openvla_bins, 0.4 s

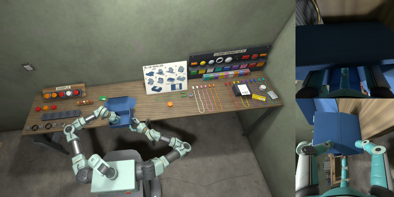R -130 216 1464, -70 -33 63, 6 85 52, 62, tips 0 -40 147, 34 19 147, -33 19 147. L -283 206 1551, 42 42 81, -51 -63 59, 0, tips 0 4 142, 3 -6 143, -7 -4 146. Base. Camera 2238, -10 -54 -83

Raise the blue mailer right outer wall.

115 131 130 109 136 128 113 128 128 128 128 128 128 128 128 128 128 128 128 128 128 128 0 128 128 128 128 128 128 128 128 128 128 128 128
